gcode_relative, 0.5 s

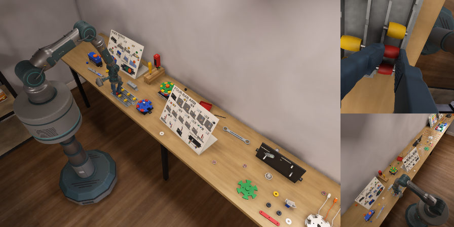R 314 -395 851, -10 13 -99, -58 80 16, 23. Base. Camera -1134 -637 2235, 64 -10 -77, -16 -99 -1

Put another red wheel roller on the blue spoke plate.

G91 G1 X-13.1 Y-21.6 Z47.6 A0.0 B0.0 C-9.5 S13.6
